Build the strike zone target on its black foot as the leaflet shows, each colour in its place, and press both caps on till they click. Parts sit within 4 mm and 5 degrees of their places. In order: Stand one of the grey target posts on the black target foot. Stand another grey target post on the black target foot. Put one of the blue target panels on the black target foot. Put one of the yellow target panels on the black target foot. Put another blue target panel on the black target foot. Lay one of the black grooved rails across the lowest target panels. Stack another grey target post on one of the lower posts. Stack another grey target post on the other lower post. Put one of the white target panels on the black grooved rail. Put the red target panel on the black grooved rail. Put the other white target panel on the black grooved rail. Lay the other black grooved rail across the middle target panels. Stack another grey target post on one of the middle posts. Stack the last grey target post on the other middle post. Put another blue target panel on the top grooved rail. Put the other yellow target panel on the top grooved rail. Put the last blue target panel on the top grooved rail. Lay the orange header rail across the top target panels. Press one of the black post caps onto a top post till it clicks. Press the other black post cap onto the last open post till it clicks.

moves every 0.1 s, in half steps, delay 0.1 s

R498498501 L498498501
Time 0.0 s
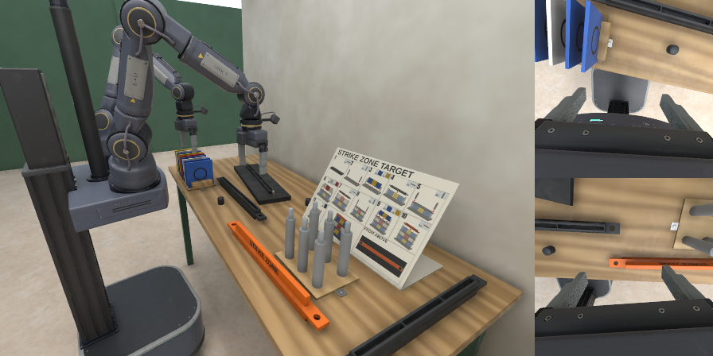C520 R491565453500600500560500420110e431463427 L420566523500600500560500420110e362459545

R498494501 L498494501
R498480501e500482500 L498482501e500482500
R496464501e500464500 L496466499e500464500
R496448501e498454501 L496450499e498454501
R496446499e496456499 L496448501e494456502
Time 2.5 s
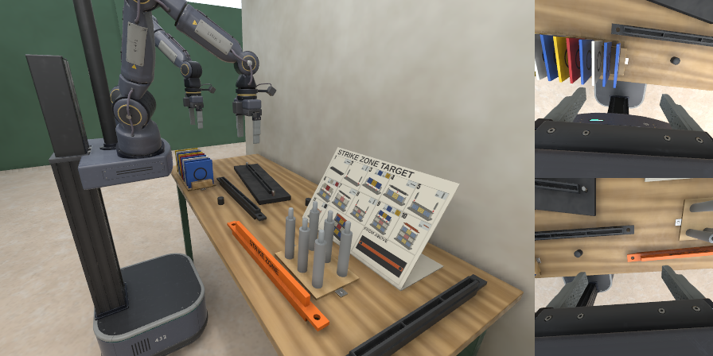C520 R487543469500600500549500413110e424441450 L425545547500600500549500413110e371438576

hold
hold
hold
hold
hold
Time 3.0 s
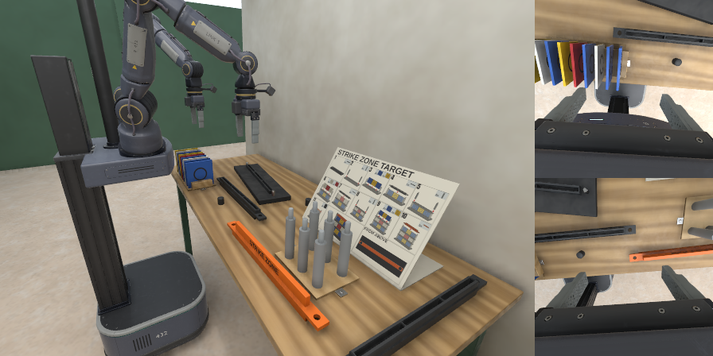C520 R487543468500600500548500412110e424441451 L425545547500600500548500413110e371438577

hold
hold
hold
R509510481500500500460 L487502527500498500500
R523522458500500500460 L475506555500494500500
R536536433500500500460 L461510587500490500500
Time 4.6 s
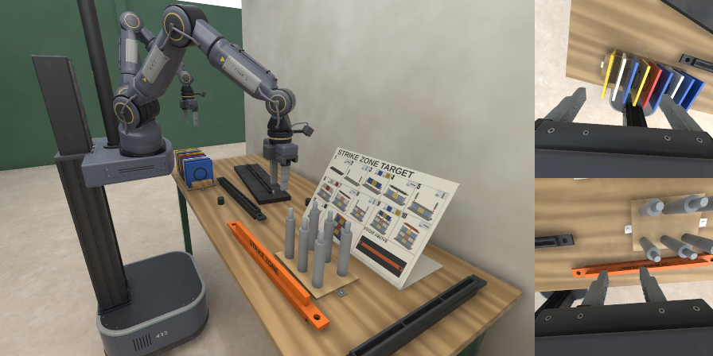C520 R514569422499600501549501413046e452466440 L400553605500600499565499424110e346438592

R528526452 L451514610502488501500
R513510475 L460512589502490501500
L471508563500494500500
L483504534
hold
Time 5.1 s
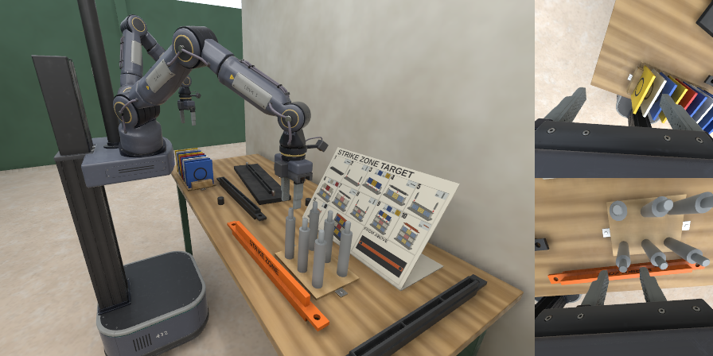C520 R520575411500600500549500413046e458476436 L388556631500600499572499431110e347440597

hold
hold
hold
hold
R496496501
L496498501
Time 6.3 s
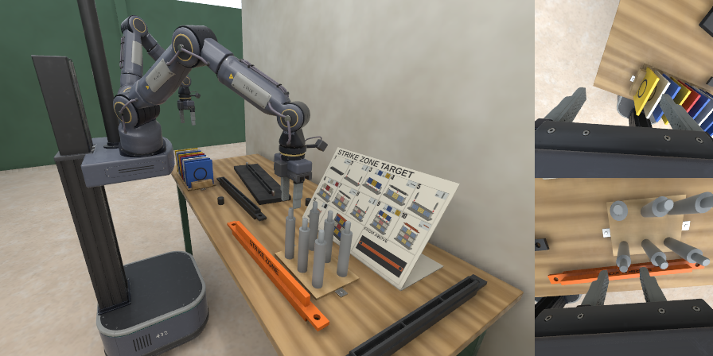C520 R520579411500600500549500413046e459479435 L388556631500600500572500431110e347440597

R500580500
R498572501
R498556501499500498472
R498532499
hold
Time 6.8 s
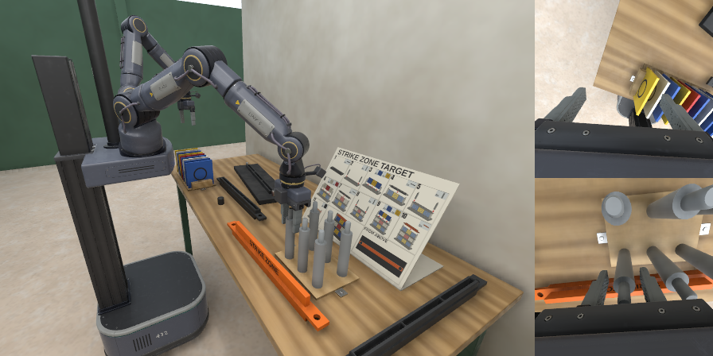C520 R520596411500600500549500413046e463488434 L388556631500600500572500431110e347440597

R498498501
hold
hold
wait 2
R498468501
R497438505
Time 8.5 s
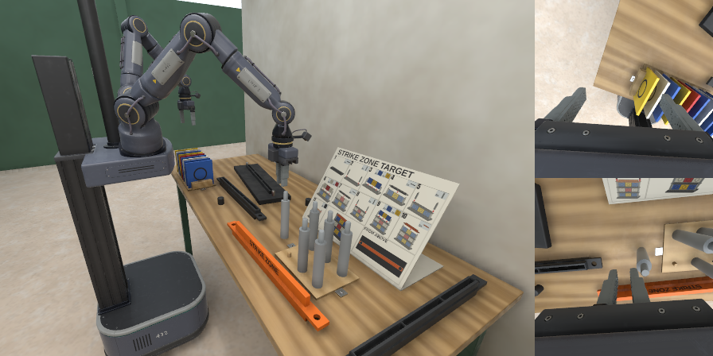C520 R516578455501600500549499413018e458465454 L388556631500600500572500431110e347440597

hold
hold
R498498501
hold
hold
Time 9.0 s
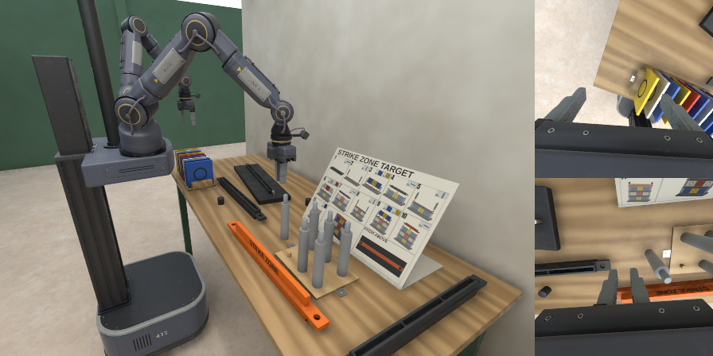C520 R515578458500600500548500413018e458465456 L388556631500600500572500431110e347440597

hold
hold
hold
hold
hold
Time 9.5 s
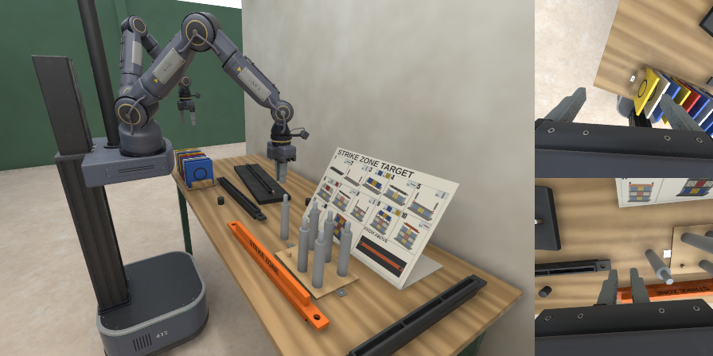C520 R515578458500600500549500413018e458465456 L388556631500600500572500431110e347440597

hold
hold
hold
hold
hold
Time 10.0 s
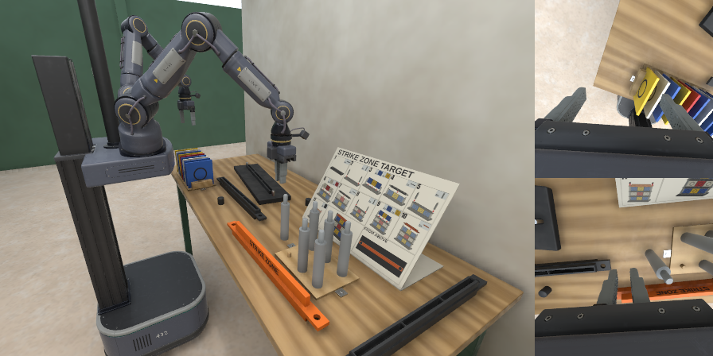C520 R515578458500600500549500413018e458465456 L388556631500600500572500431110e347440597

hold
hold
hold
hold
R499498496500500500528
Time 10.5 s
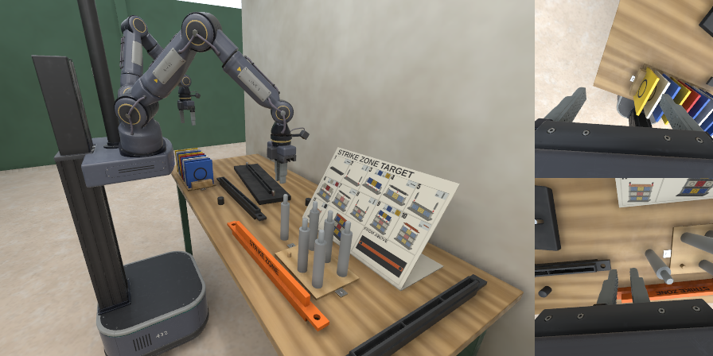C520 R515578458500600500549500413018e458465456 L388556631500600500572500431110e347440597

R501498477
R503498455
R506498429
R507498419
R507498425
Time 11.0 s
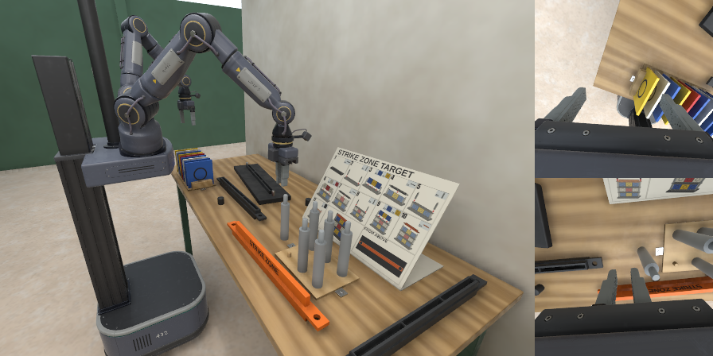C520 R517578447500600500548500413034e458467450 L388556631500600500572499431110e347440597

R505498448
R502498472
R499498490
hold
hold
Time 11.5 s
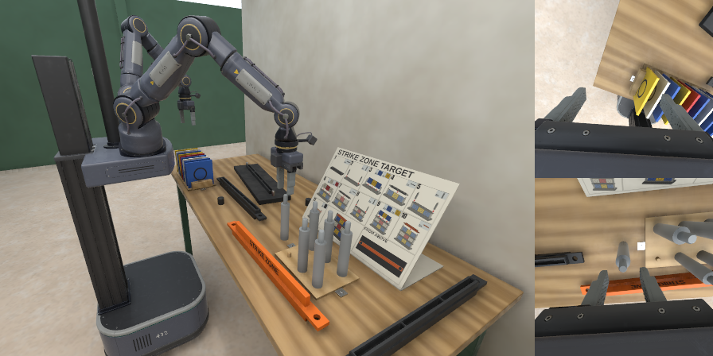C520 R518577438500600500549500413046e458469447 L388556631500600500572500431110e347440597

R499524502
R499550504
R499574504
R500578500
R498570499500500500500
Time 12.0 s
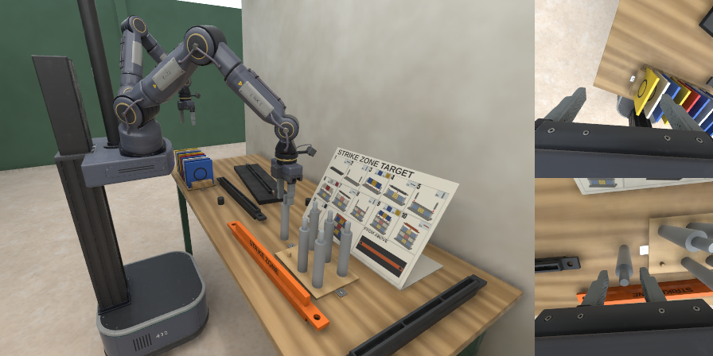C520 R518589438500600500549500413046e462474447 L388556631500600500572500431110e347440597

R498556499500500500472
R498532501
R498510501
hold
hold
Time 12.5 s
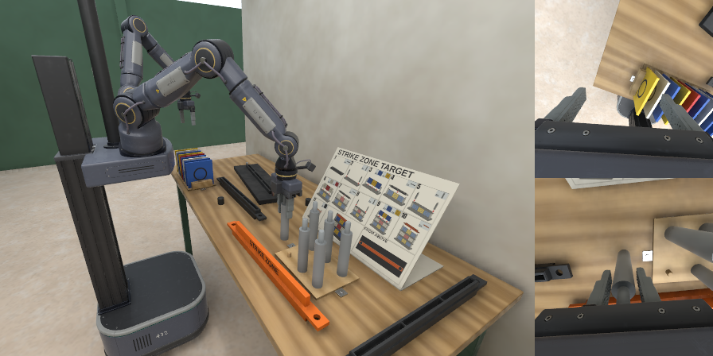C520 R518599438500600500549500413027e466482446 L388556631500600500572500431110e347440597

R498498501
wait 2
R498470501
R497438505
R497412524
R493406552
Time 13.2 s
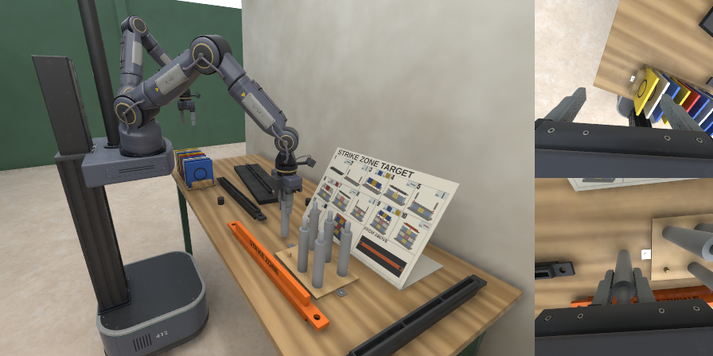C520 R518591439500600500549500413027e463475447 L388556631500600500572500431110e347440597

R488430587
R486464613
R486486627
R485492625
R484494628
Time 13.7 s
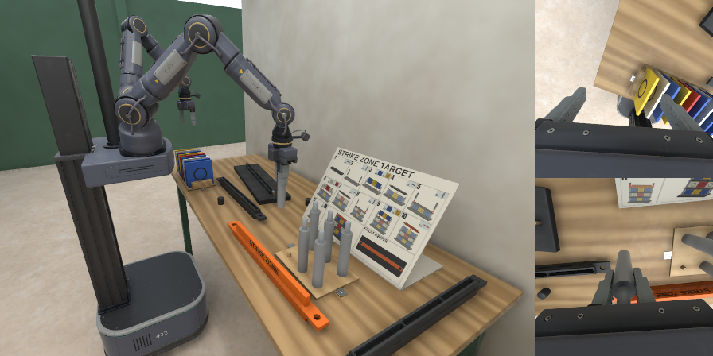C520 R516579462500600500549500413027e460466458 L388556631500600500572500431110e347440597

R483494626
R485494625
R485496625
R486502621
R485512611
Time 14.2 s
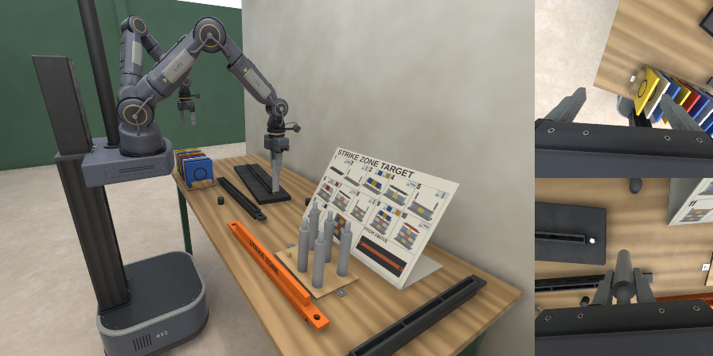C520 R511578498500600500549500413027e460464479 L388556631500600500572500431110e347440597

R489530574
R495542531
R497532505
R500512500
hold
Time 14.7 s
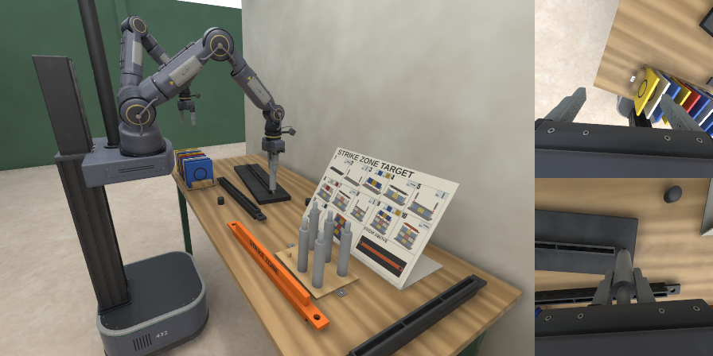C520 R510586512500600500548500413027e463469486 L388556631500600500572500431110e347440597

hold
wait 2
R499498496
hold
R499498496
hold
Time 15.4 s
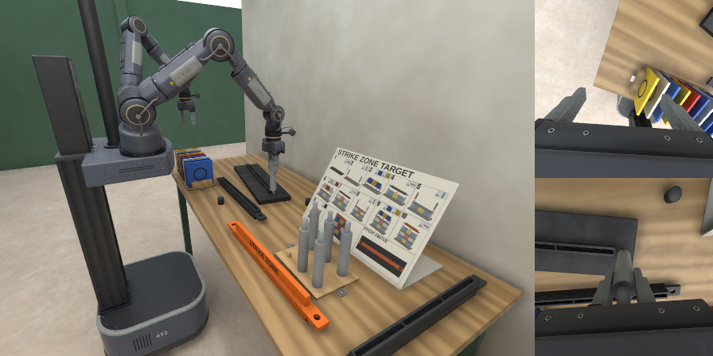C520 R510586511500600500549500413027e463469486 L388556631500600500572499431110e347440597

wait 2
R500500500
R501500504
R499502504
R499506502
R498508501
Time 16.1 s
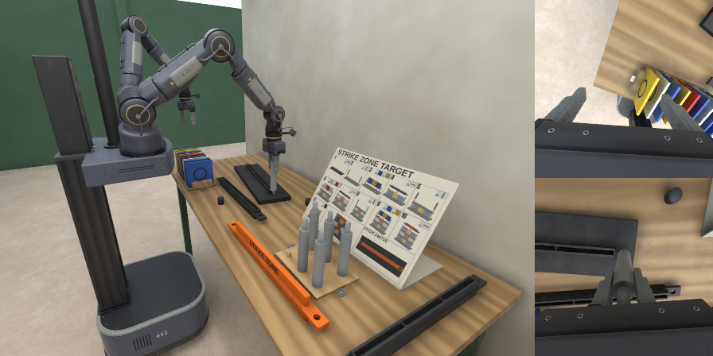C520 R510587512500600500549500413027e464470486 L388556631500600500572499431110e347440597

R499508498
R499508498
R499510498
R498510499
R498510499
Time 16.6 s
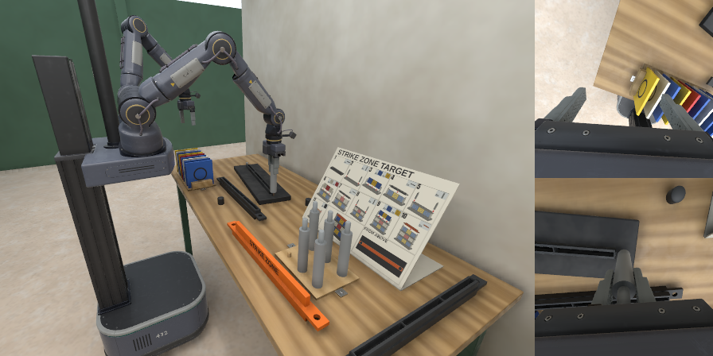C520 R510589512500600500549500413027e465472487 L388556631500600500572499431110e347440597

R498510499
R499508498
R499508498
R498508501
R498510501
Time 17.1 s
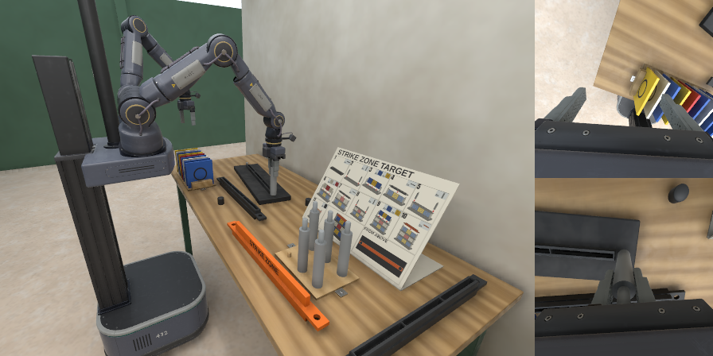C520 R510592512500600500549500413027e466473487 L388556631500600500572499431110e347440597

R498510499
R499508498
R499498498
hold
hold
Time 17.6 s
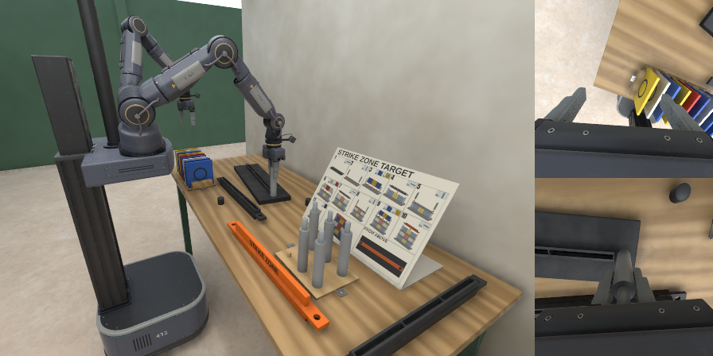C520 R510593512500600500549500413027e466474488 L388557631500600500572499431110e347440597

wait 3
R498498499500500500519
hold
R498496499
hold
hold
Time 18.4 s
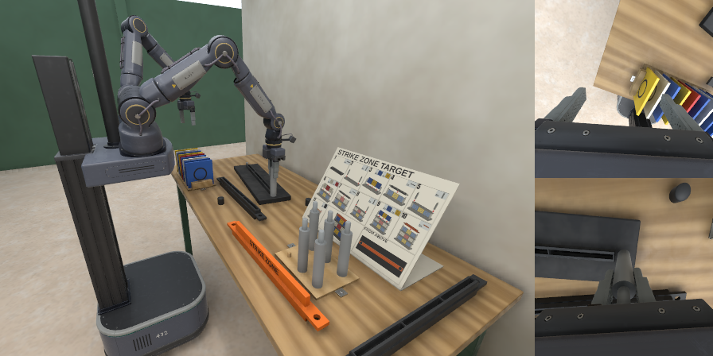C520 R510593512500600500549500413035e466474487 L388556631500600500572499431110e347440597

R499496498
R499472498
R499442498
R499412498
R499394490
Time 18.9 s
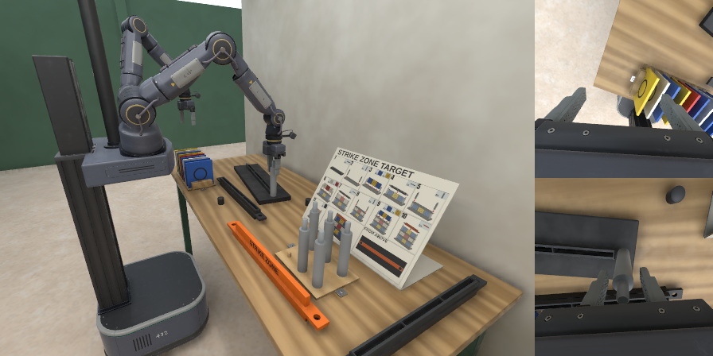C520 R510587512500600500549500413046e464470486 L388556631500600500572499431110e347440597

R504392465501500498500
R508408437503500495500
R514442406504500493500
R515478389504500493500
R518502380503500491500
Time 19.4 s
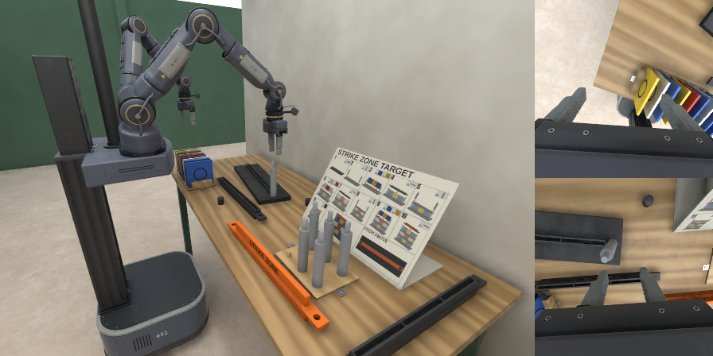C520 R513563497504600503549500413046e453456471 L388556631500600499572499431110e347440597

R518510378505500490500
R518514380505500490500
R518514378505502490500
R518514380505502490500
R518514378503500491500
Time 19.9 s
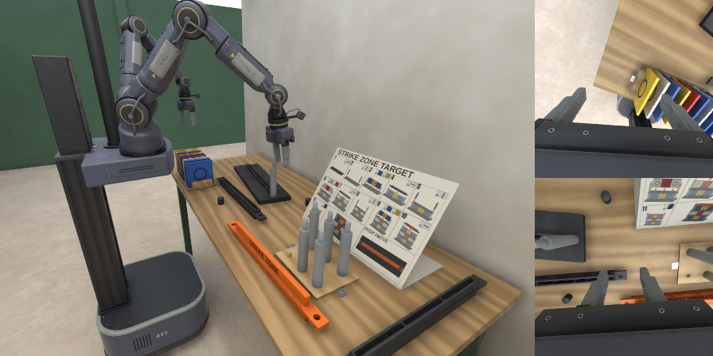C520 R518566469512599507548500412046e451457458 L388556631500600499572499431110e347440597

R518512384503500491500
R517514382505500490500
R517514382505500490500
R518514378505500490500
R518512380505500490500
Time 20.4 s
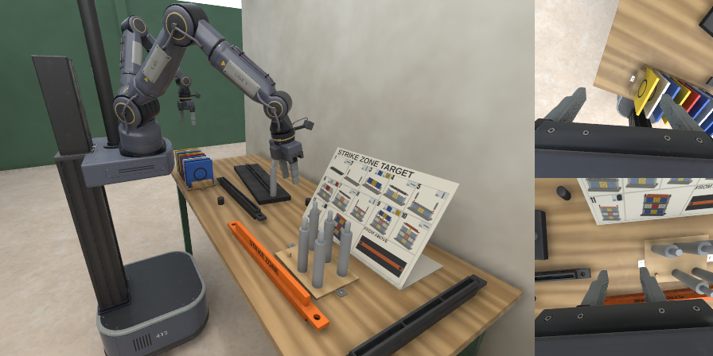C520 R523570437520597511548500412046e451464441 L388556631500600500572499431110e347440597

R517514382503500491500
R516514387503500491500
R515512389503500491500
R512508407503500491500
R508506437502500493500
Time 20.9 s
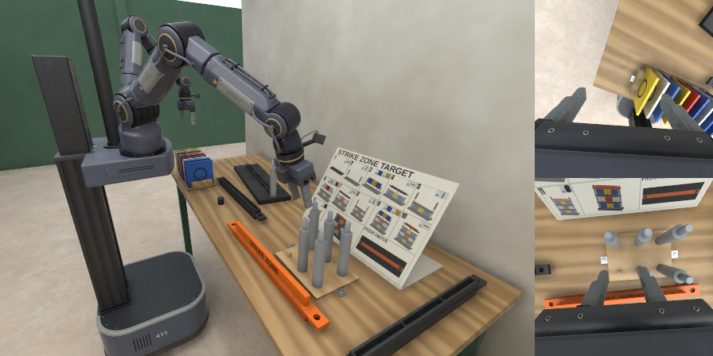C520 R528574406527595515548500412046e451478426 L388556631500600500572499431110e347440597

R504502465
hold
hold
hold
hold
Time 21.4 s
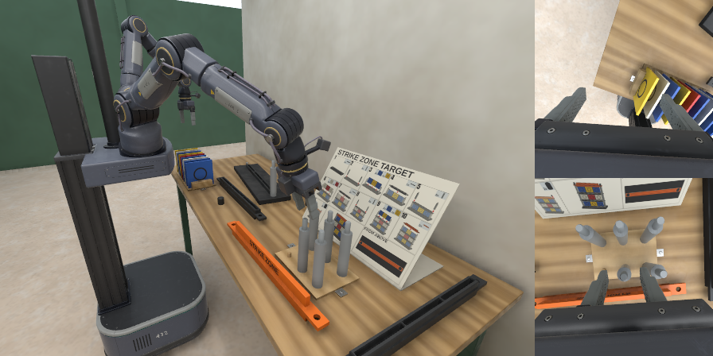C520 R530575398530594516548500413046e452483422 L388556631500600500572500431110e347440597

hold
hold
R497496503
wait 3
R501524504
R504550505
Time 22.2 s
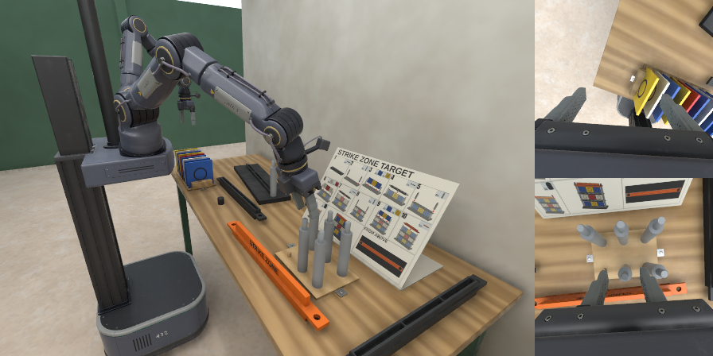C520 R530575398530594516548500413046e451483422 L388556631500600500572500431110e347440597

R503572503
R500578500
R496574501
R498556501500502500472
R498532501
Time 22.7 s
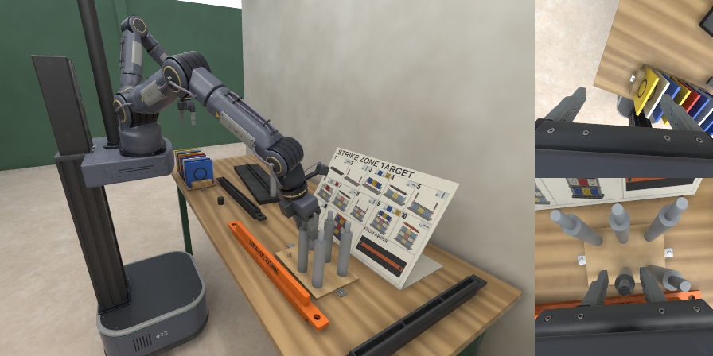C520 R530594399530594516548500412046e456496420 L388556631500600500572500431110e347440597

R498512499499500498500
hold
hold
hold
hold
